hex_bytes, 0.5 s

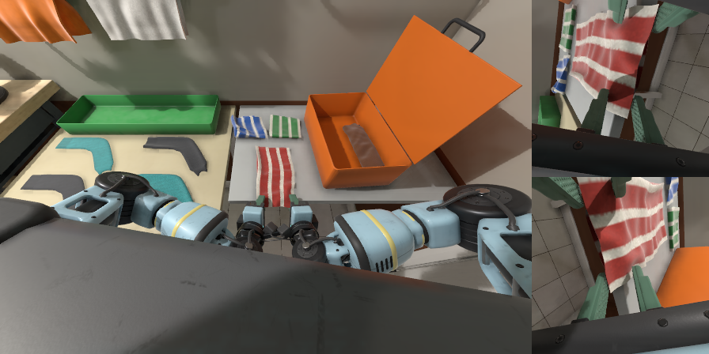R 84 513 232, -6 52 85, -1 -85 52, 32. L -14 514 229, 16 52 84, 1 85 -53, 31. Base. Head 9 57. Camera 1300, 0 84 54, 100 0 0

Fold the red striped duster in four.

8068387D2800800800E548057CA7DC800800800E99800800800800800
